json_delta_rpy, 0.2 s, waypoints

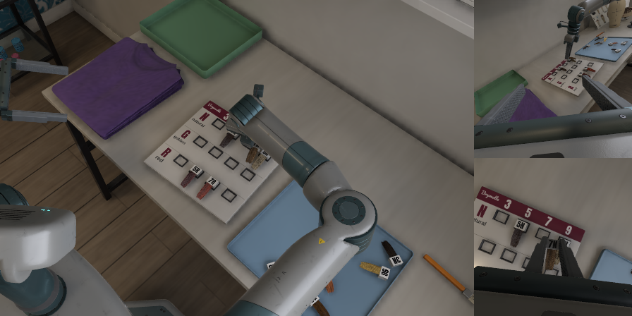R 686 76 71, 34 12 -93, 30 -95 -1, 27. L 372 458 257, 74 -58 -34, -65 -75 -14, 128. Base. Camera 100 -334 1103, 42 34 -84, 66 -75 2

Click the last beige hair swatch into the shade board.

{"right": {"position": {"x": 12.5, "y": 33.8, "z": -15.1}, "rotation": {"roll": -0.1, "pitch": -0.7, "yaw": -13.6}, "grip": 0.13}, "left": {"position": {"x": -0.3, "y": -0.6, "z": 0.5}, "rotation": {"roll": 0.1, "pitch": -0.1, "yaw": 0.0}}, "base": {"forward": 0.0, "left": 0.5, "turn_left": 0.0}}
